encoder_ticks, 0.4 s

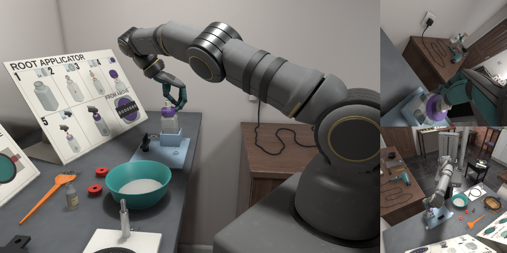R joints -16 63 -39 39 3 106 120, 550 -68 122, -1 0 -100, -66 -75 1, 0, tips 22 49 95, 14 44 104, 4 45 104. Torso joints 530. Base. Camera -40 439 357, 67 -65 -36, -70 -72 0
1871,2769,1599,2487,2082,3254,3419,0,22,49,95,14,44,104,4,45,104,530,0,0,2048

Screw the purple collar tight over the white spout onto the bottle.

1874,2756,1596,2493,2079,3253,3406,0,15,33,101,18,47,106,6,44,103,530,0,0,2048
